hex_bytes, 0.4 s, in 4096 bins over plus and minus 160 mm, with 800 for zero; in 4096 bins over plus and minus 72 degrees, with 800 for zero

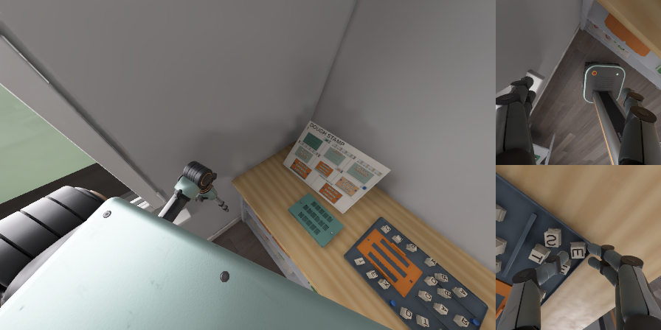R 680 796 -220, 0 100 1, -25 1 -97, 28, tips 0 -23 146, 12 22 147, -12 22 147. L -163 689 289, 0 100 0, 92 0 -39, 126, tips 0 75 145, 12 -74 147, -12 -74 147. Base. Camera 844, 0 81 58, 100 0 0

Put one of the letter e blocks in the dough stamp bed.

7F17FA8AB7F27FE801C55800800800800800800800800800800800800800800800000800800800800800800800800800800800800
